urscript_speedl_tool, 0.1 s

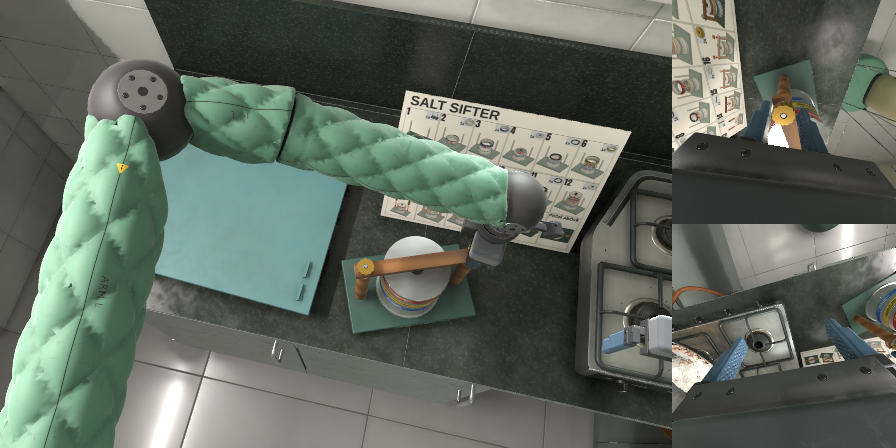R 465 784 109, 0 100 0, -97 0 24, 110. L 251 878 304, 0 100 0, -36 0 -93, 39. Camera 1088, 0 93 38, 100 0 0

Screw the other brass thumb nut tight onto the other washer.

speedl(in_tool([0.000, 0.000, 0.000, 0.00, 0.00, 0.00]), a=5) # right
rq_move(0) # right
speedl(in_tool([0.000, 0.000, 0.000, -0.01, 0.00, 0.68]), a=5) # left
rq_move(165) # left
